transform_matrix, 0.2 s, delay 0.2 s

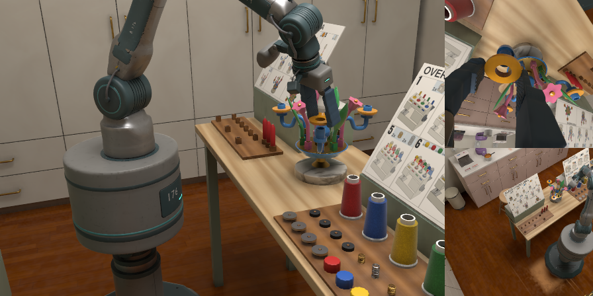R 573 15 982, 9 37 -92, -82 56 15, 54. Base. Camera 735 -1112 1330, -32 88 -36, 94 33 -5
matrix: -0.568 -0.818 0.090 0.573 -0.742 0.556 0.374 0.015 -0.356 0.146 -0.923 0.982; gripper: 0.054
base: 0.000 0.000 0.000

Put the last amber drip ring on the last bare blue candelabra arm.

matrix: -0.568 -0.818 0.090 0.575 -0.742 0.556 0.374 0.015 -0.355 0.146 -0.923 0.974; gripper: 0.045
